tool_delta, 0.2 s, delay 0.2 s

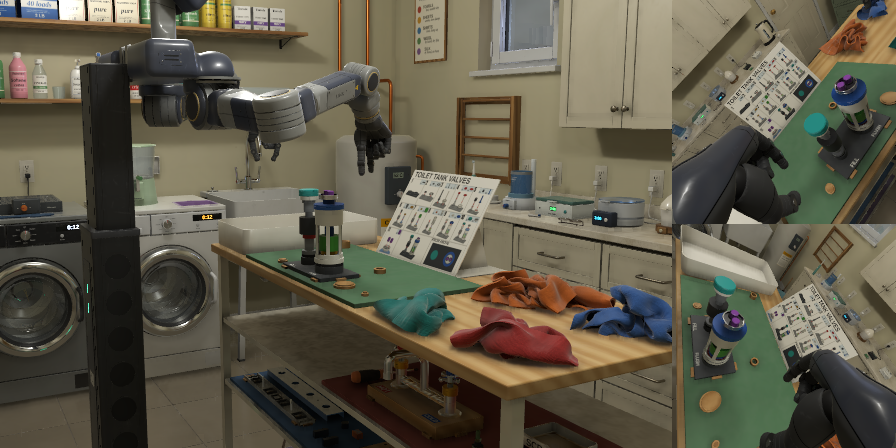R 74 135 1801, 0 100 0, 30 0 95, 46, tips 15 5 124, 15 89 126, 6 43 74, -10 40 66, -21 39 60. L -202 126 2143, 0 100 0, -99 0 -13, 18, tips 15 -24 124, 15 -70 126, 7 -43 74, -10 -40 66, -21 -40 59. Base. Camera 451, 0 15 99, 100 0 0

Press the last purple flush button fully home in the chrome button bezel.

done
